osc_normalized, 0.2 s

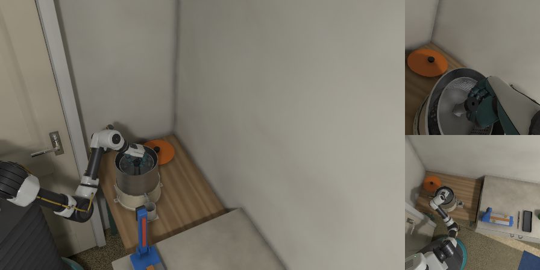R 480 -400 233, 0 0 -100, 67 -75 0, 26, tips 9 26 124, 23 66 126, 4 68 125, -13 60 122, -28 62 109. Base. Camera -490 -912 1390, 73 16 -67, 28 -96 8

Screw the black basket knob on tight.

[0.001, 0.000, 0.006, 0.006, -0.002, -0.079, 0.78, 0.008, 0.007, -0.001, 0.000, 0.000, 0.000, 0.000, 0.000, 0.000, 0.000, 0.000, 0.000, 0.000, 0.000, 0.000, 0.000, 0.000, 0.000]
